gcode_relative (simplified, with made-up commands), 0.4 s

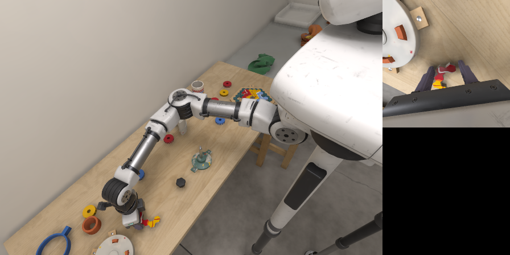R 476 496 878, -1 0 -100, 89 -46 -1, 58. Base. Camera 107 476 1662, 52 -40 -75, -68 -72 -9

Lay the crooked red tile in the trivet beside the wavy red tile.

G91 G1 X0.0 Y0.0 Z3.2 A0.0 B0.0 C0.0 S35.0
